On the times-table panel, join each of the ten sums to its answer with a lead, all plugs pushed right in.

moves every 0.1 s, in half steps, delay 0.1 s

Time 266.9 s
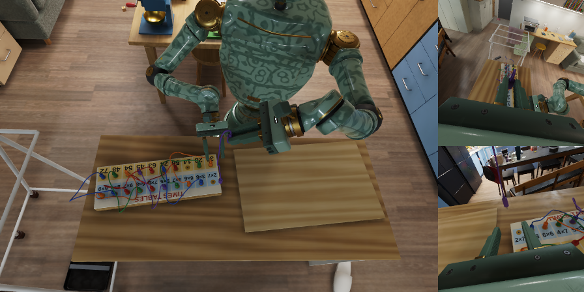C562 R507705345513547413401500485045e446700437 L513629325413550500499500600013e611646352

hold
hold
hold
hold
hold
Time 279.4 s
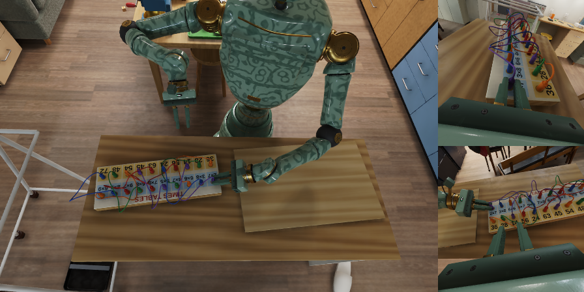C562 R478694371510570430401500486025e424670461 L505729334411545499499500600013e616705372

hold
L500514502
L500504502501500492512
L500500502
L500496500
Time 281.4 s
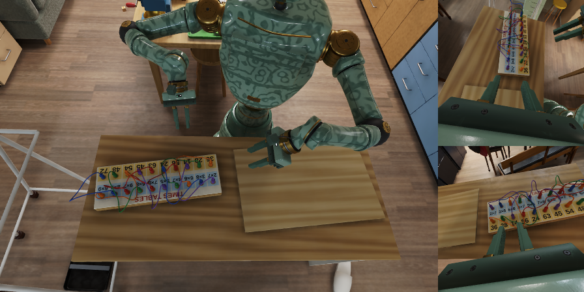C562 R478694370510570430401500486025e424670461 L535681337435576499499501600045e634668356

hold
L500500502502500500500
hold
hold
hold
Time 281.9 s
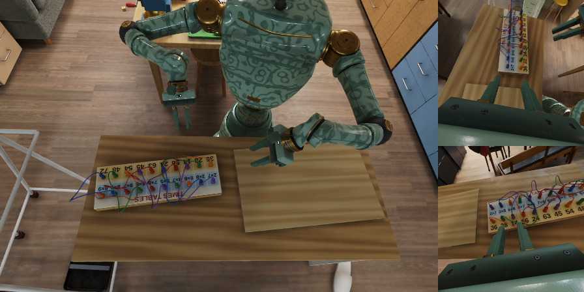C562 R478694370510570430401500486025e424670461 L535680337436577500500500600045e634668356

hold
hold
hold
hold
hold
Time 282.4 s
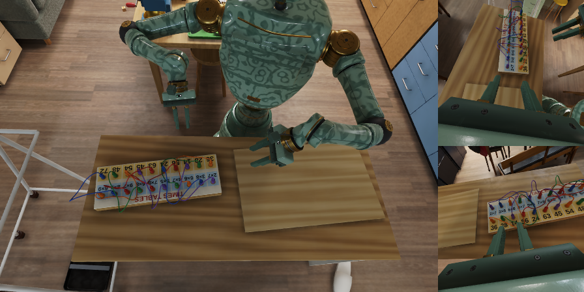C562 R478694370510570430401500486025e424670461 L535680337436577500500500600045e634668356

hold
hold
hold
hold
hold
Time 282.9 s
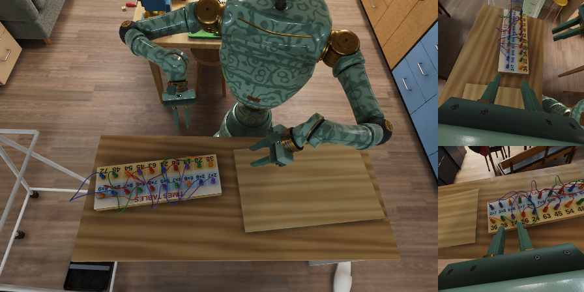C562 R478694370510570430401500486025e424670461 L535680337436577500500500600045e634668356

done
